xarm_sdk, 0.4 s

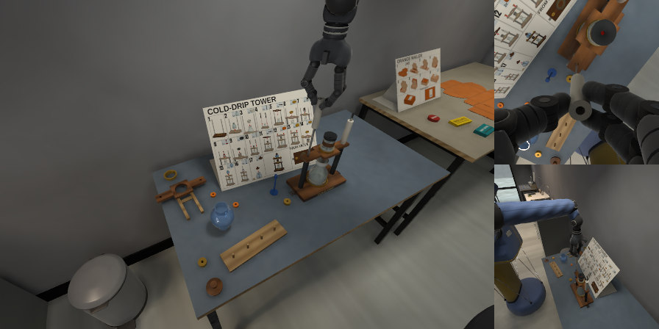R 743 -361 431, -2 -1 -100, -68 -73 2, 8, tips 0 -16 176, 15 15 178, -15 14 178. Base. Head -10 43. Camera 138 -21 773, 72 -13 -69, -18 -98 0
arm.set_servo_cartesian([742.5, -361.1, 431.2, 179.0, 0.6, -42.7])
arm.set_gripper_position(45)
arm.move_thumb(0.0, -16.2, 176.4)
arm.move_index(15.2, 14.7, 178.2)
arm.move_middle(-15.2, 14.0, 178.4)
base.move(0.0, 0.0, 0.0)
head.move(-10.2, 43.1)

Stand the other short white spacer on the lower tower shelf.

arm.set_servo_cartesian([741.8, -360.7, 401.2, 179.0, 0.6, -42.7])
arm.set_gripper_position(0)
arm.move_thumb(0.0, -8.0, 173.2)
arm.move_index(15.2, 8.4, 175.2)
arm.move_middle(-15.2, 6.0, 175.3)
